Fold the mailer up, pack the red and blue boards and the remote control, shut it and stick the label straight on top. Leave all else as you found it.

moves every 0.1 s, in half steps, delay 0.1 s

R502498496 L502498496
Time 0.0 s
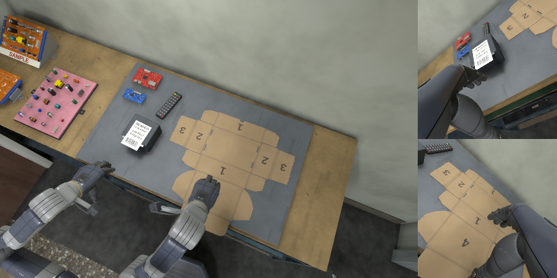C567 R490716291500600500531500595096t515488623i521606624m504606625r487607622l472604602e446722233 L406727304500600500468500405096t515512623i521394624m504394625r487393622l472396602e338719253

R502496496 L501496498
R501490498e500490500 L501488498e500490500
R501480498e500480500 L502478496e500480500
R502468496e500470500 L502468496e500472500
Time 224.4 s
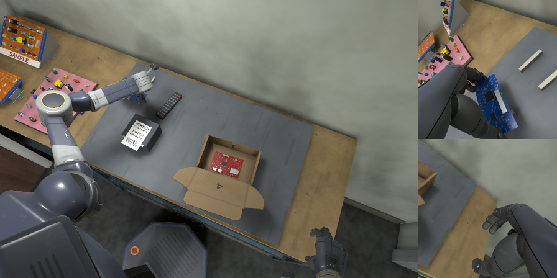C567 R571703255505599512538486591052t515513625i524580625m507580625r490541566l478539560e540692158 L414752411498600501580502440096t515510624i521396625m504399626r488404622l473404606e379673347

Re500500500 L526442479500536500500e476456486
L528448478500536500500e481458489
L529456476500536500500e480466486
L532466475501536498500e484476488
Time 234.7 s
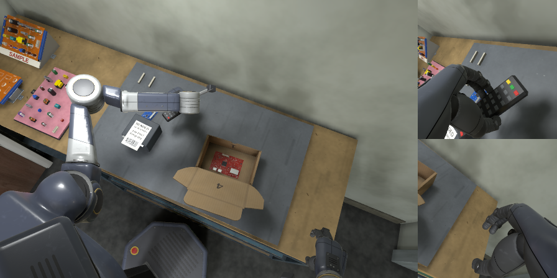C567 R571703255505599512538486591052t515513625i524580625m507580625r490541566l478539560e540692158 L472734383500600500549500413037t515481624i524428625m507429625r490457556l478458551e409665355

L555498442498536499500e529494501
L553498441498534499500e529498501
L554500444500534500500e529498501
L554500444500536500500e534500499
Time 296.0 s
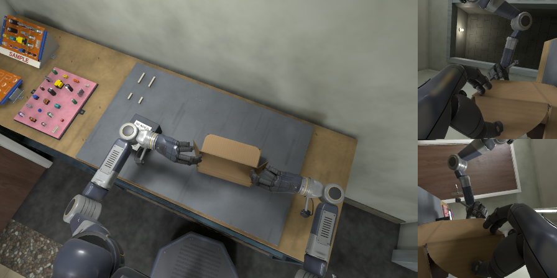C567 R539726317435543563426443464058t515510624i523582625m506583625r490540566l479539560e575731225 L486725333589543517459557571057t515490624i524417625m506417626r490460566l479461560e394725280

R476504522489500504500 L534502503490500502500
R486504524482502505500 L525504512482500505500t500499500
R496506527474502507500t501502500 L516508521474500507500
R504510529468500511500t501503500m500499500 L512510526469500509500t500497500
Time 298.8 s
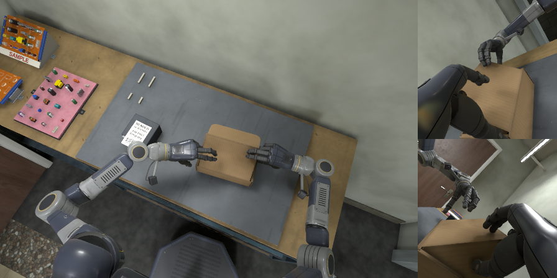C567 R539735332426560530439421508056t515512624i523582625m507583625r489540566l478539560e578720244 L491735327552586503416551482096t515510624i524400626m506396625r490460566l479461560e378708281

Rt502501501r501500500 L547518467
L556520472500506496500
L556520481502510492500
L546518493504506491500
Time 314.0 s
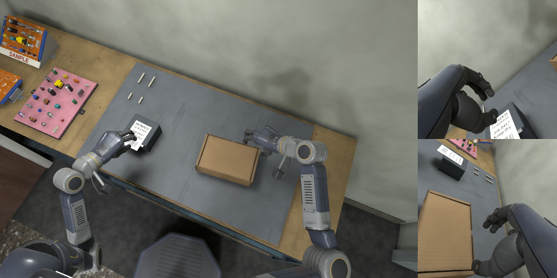C567 R538720337487599511425483564057t515511625i523583626m506583625r490540566l479539560e575693244 L425721340533579552455562436015t516466623i523436624m506435624r490460565l479461559e405746237

L462518486527492482500r500500501
L462522486528492483500
L464534487528490483500
L468546489526490484500
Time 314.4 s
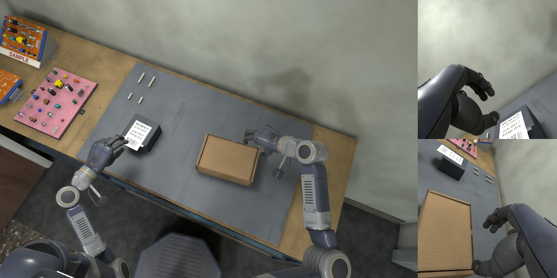C567 R538720337487599511425483564057t515511625i523583626m506583625r490540566l479539560e575693244 L417725337538560570469580448025t514473624i524433626m506433625r490460566l478461560e426742229

L476568495521492488500
L484586501514496494500
L493582505506498496500
L499566506
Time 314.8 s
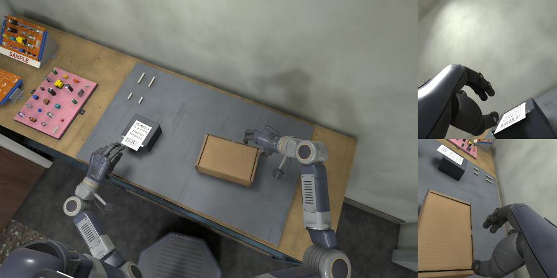C567 R538720337487599511425483564057t515511625i523583626m506583625r490540566l479539560e575693244 L413740337539547579479588458026t514474624i524433626m506433625r490460566l478461560e431740228

L501536503
L499510497
hold
hold
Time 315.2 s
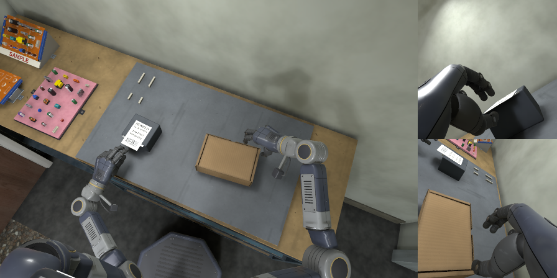C567 R538720337487599511425483564057t515511625i523583626m506583625r490540566l479539560e575693244 L413747338539547579479588458026t514474624i524433626m506433625r490460566l478461560e430740228

L498500499
hold
L501504507
L507510523
L512510530
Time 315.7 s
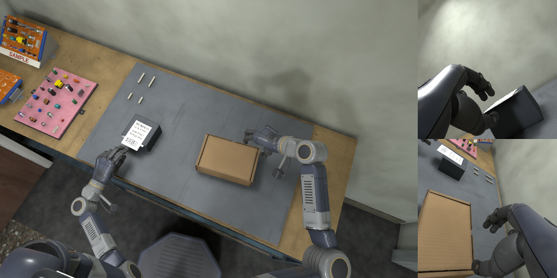C567 R538720337487599511425483564057t515511625i523583626m506583625r490540566l479539560e575693244 L413748340539547579479588458026t514474624i524433626m506433625r490460566l478461560e428741229

L513506528
L510502525
L511500523
L507498517
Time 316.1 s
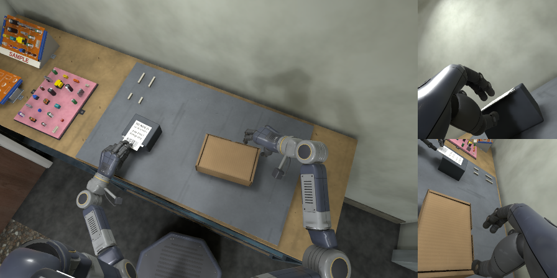C567 R538720337487599511425483564057t515511625i523583626m506583625r490540566l479539560e575693244 L416749346539547579479588458026t514474624i524433626m506433625r490460566l478461560e423743230

hold
L500500500
hold
hold
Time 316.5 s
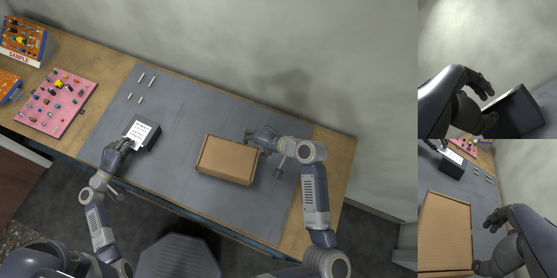C567 R538720337487599511425483564057t515511625i523583626m506583625r490540566l479539560e575693244 L417749348539547579479588458026t514474624i524433626m506433625r490460566l478461560e422743230

L496498498
Lt501496500i500505500m500504500
hold
Lt500496500i500506499m500505500
Lt500497500i500506499m500505500
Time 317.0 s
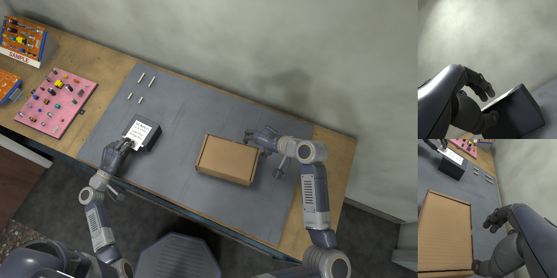C567 R538720337487599511425483564057t515511625i523583626m506583625r490540566l479539560e575693244 L417749348539547579479588458019t515470624i524437626m506436625r490460566l478461560e422743230

Lt500497500i500505500m500504500
Lt500497500m500505500
Lt500497500i500504500m500505500
Lt500497500i500505500m500505500
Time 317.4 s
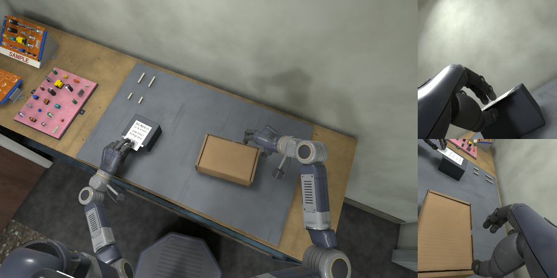C567 R538720337487599511425483564057t515511625i523583626m506583625r490540566l479539560e575693244 L417749348539547579479588458010t515467624i524442625m506442625r490460566l478461560e422743230

Lt500497500i500505500m500505500
Lt500496500i500505500m500505500
Lt500496500i499500500m500504500
Lt500496501m500500499
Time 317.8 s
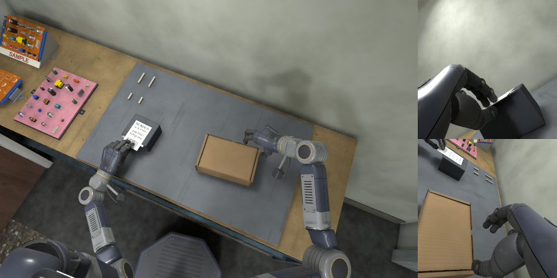C567 R538720337487599511425483564057t515511625i523583626m506583625r490540566l479539560e575693244 L417749348539547579479588458002t515464624i524447626m507447626r490460566l478461560e422743230

Lt500498500i499503499m500502499
Lt500495498i499506499m499505498r500500499l501500499
Lt501491496i499508498m499507497r500500497l501500497
Lt501490496m499507497
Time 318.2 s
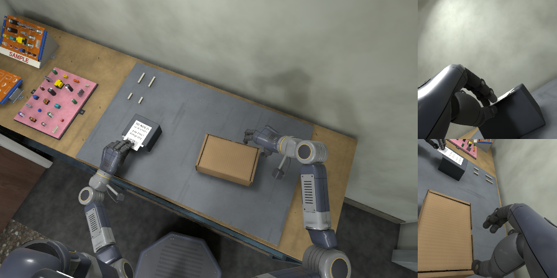C567 R538720337487599511425483564057t515511625i523583626m506583625r490540566l479539560e575693244 L417749348539547579479588458000t515463625i524447626m506447626r490460565l479461559e422743230

Lr500500497
Lr500500497l501500497
hold
Lr500500497
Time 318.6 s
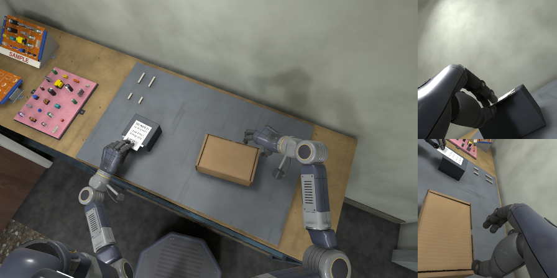C567 R538720337487599511425483564057t515511625i523583626m506583625r490540566l479539560e575693244 L417749348539546579479589458000t515462624i524448626m506447626r490460561l479461556e422743230

Lr500500497l500500498
L499500497
L496490498
L496478498r500499498l500499498
